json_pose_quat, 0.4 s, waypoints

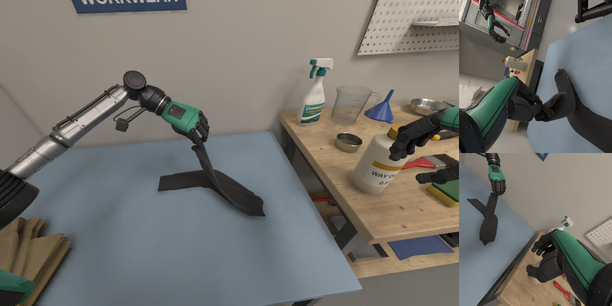R 411 -213 1112, 21 15 -97, 79 55 26, 30, tips 15 24 124, 21 69 125, 4 69 125, -13 70 122, -28 72 109. L 539 225 1004, 36 -22 -91, 29 95 -12, 0, tips 15 -42 124, 21 -52 126, 3 -47 125, -13 -47 121, -28 -49 109. Base. Head 14 33. Camera 137 22 1317, 75 20 -63, 24 -97 -3
{"right": {"position": [0.411, -0.213, 1.112], "rotation": [0.061, 0.459, 0.879, 0.117], "gripper": 0.030, "thumb": [0.015, 0.024, 0.124], "index": [0.021, 0.069, 0.125], "middle": [0.004, 0.069, 0.125], "ring": [-0.013, 0.070, 0.122], "little": [-0.028, 0.072, 0.109]}, "left": {"position": [0.539, 0.225, 1.004], "rotation": [0.199, 0.134, 0.967, -0.089], "gripper": 0.000, "thumb": [0.015, -0.042, 0.124], "index": [0.021, -0.052, 0.126], "middle": [0.003, -0.047, 0.125], "ring": [-0.013, -0.047, 0.121], "little": [-0.028, -0.049, 0.109]}, "base": [0.000, 0.000, 0.000], "head": [0.244, 0.574]}

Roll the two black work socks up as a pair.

{"right": {"middle": [0.004, 0.070, 0.125], "little": [-0.027, 0.073, 0.109]}, "left": {"position": [0.557, 0.242, 0.995], "rotation": [0.186, 0.086, 0.973, -0.105], "thumb": [0.022, -0.081, 0.099], "index": [0.019, -0.025, 0.112], "middle": [0.006, -0.035, 0.118], "little": [-0.028, -0.050, 0.109]}}
